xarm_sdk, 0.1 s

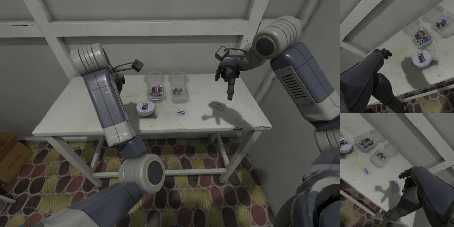R 521 -284 268, 0 0 -100, 100 -1 0, 70, tips 15 -11 123, 15 104 124, 6 43 75, -10 40 67, -21 39 61. L 585 91 222, 0 -1 -100, -100 0 0, 96, tips 15 36 107, 21 -129 108, 4 -130 109, -13 -130 105, -30 -123 86. Camera 113 -16 597, 68 -12 -72, -17 -98 0
right.set_servo_cartesian([521.0, -283.9, 268.0, -179.9, 0.0, 89.7])
right.set_gripper_position(619)
right.move_thumb(15.2, -11.4, 123.2)
right.move_index(15.5, 103.8, 124.3)
right.move_middle(5.9, 43.2, 75.0)
right.move_ring(-10.2, 40.0, 66.6)
right.move_little(-21.2, 39.0, 61.3)
left.set_servo_cartesian([585.4, 91.0, 221.6, -179.9, -0.3, -89.8])
left.set_gripper_position(850)
left.move_thumb(15.1, 35.5, 107.0)
left.move_index(21.0, -128.7, 107.8)
left.move_middle(3.9, -129.7, 108.8)
left.move_ring(-12.7, -130.3, 105.2)
left.move_little(-29.9, -122.8, 86.2)

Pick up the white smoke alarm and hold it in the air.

right.set_servo_cartesian([541.3, -263.9, 235.5, -179.5, 1.6, 85.9])
right.set_gripper_position(453)
right.move_thumb(15.2, 2.1, 123.8)
right.move_index(15.5, 87.9, 122.0)
right.move_middle(5.8, 43.0, 74.7)
right.move_ring(-10.3, 40.2, 65.7)
right.move_little(-21.0, 39.5, 59.3)
left.set_servo_cartesian([601.7, 81.2, 201.8, -179.0, -6.8, -87.5])
left.move_thumb(15.1, 23.7, 116.9)
left.move_index(21.0, -116.8, 117.7)
left.move_middle(3.9, -117.2, 119.3)
left.move_ring(-12.7, -116.8, 115.6)
left.move_little(-28.3, -114.2, 94.3)
